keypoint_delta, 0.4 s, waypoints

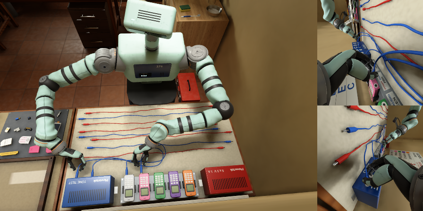R -346 842 152, 6 73 -68, 100 0 9, 17, tips 13 25 104, 20 54 105, 5 54 105. L -52 841 175, 5 73 -68, 100 0 8, 17, tips 13 -25 105, 20 -54 105, 5 -54 105. Base. Camera 892, 3 86 51, 100 -4 0

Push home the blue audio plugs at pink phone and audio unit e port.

R501502500508501502490502500t500504501i500493500m500494501 L499503500490500501514501502t500493500i500506500m500507500 B500500500
